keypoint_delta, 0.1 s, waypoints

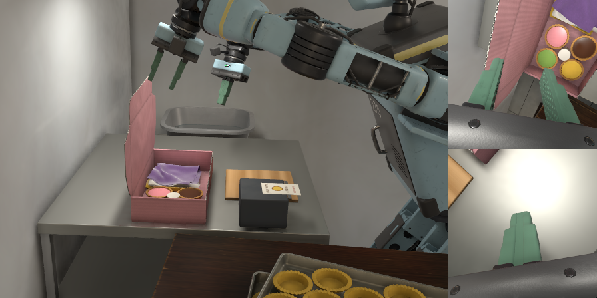R 6 405 1519, -26 91 -33, -80 -1 60, 0. L -138 268 1181, -39 92 1, 92 39 6, 42. Base. Camera 580, 1 35 94, 100 -3 0

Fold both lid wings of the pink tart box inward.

R500501500501501500501501500 L486497505490497499499498501 B500499500
